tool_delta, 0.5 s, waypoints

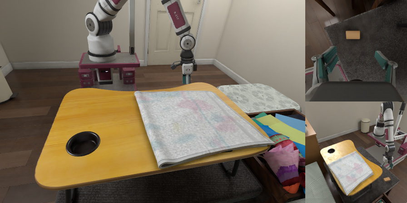R 220 436 789, 17 98 -2, -10 0 -99, 102. Camera 600, 4 57 82, 100 -6 0

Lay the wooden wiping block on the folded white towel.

R533481618500501500500
